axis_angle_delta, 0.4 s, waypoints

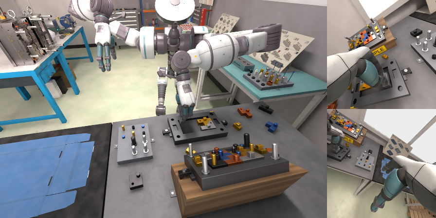R 551 -338 284, 0 0 -100, 100 0 0, 119, tips 21 -14 152, 30 130 154, 6 130 155. L 752 24 92, 3 0 -100, -94 -34 -3, 0, tips 21 -42 153, 24 -71 155, 8 -50 84. Base. Camera 1270 -65 573, -77 -1 -64, 0 100 -1

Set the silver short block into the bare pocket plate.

right position: 0.0 0.0 0.0
left position: 0.2 0.2 -0.4; rotation: -0.04 0.00 -1.00 0.8; thumb: 0.3 -2.1 -0.7; index: 0.4 2.1 -0.8; middle: 0.0 0.0 0.0
base: 0.0 0.0 0.0
